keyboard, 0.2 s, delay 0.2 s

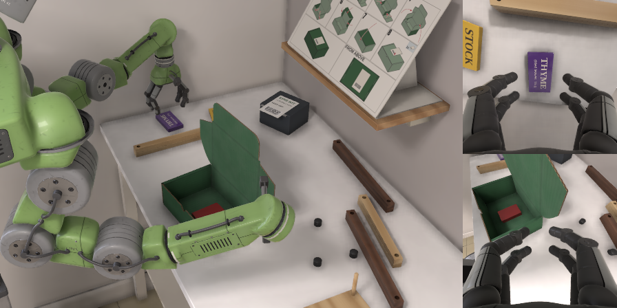R 68 984 1083, -3 67 74, 100 -2 6, 30, tips 18 -24 147, 18 23 146, -18 23 147, -18 -23 146. L -206 1056 1704, 0 100 0, -86 0 -52, 73, tips 18 44 146, 18 -44 147, -18 -44 147, -18 44 147. Base. Camera 1125, 0 59 81, 100 0 0

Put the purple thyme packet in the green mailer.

R> x1 L> d1
